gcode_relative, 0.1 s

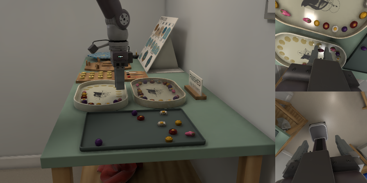R 333 -106 234, 0 0 -100, 0 -100 0, 94. L 232 608 52, 1 0 -100, 61 -79 0, 23. Base. Camera 708 -193 304, -43 86 -28, 89 45 -1

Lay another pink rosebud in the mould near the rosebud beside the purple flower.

T2 G91 G1 X-1.1 Y1.3 Z-1.8 A0.5 B-0.1 C-1.0 S21.4
